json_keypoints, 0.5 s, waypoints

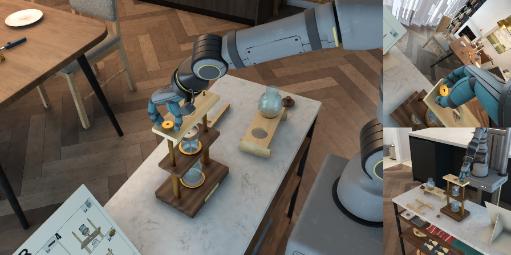R 489 135 307, -2 0 -100, 100 5 -2, 33, tips 13 17 105, 18 62 105, 3 63 105. Base. Camera 117 589 843, 41 -60 -69, -85 -52 -5
{"arm": {"points": [491.6, 135.4, 426.9, 463.0, 133.8, 307.4, 515.9, 136.3, 306.4], "thumb": [12.6, 16.6, 104.5], "index": [18.1, 61.9, 104.9], "middle": [2.9, 62.6, 105.0]}, "base": [0.0, 0.0, 0.000]}

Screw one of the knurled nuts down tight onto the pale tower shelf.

{"arm": {"points": [490.3, 134.8, 429.0, 478.5, 110.9, 309.1, 503.1, 158.0, 309.0], "thumb": [12.8, 16.2, 104.5], "index": [18.1, 62.0, 104.9], "middle": [2.9, 62.5, 105.0]}, "base": [0.0, -0.2, 0.000]}
